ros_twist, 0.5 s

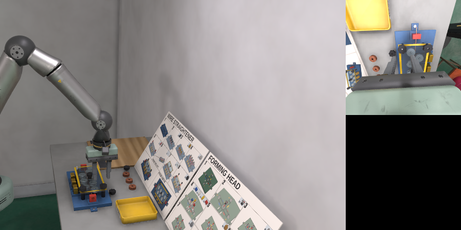R 222 -411 86, 0 0 -100, -64 77 0, 39. Base. Camera -945 -993 807, 91 25 -33, 29 -96 7

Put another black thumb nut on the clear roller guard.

twist: {linear: {x: 0.065, y: -0.047, z: -0.022}, angular: {x: 0.00, y: 0.00, z: 1.68}}
gripper: {position: 0.039}
cmd_vel: {linear: {x: 0.000, y: 0.000}, angular: {z: 0.000}}
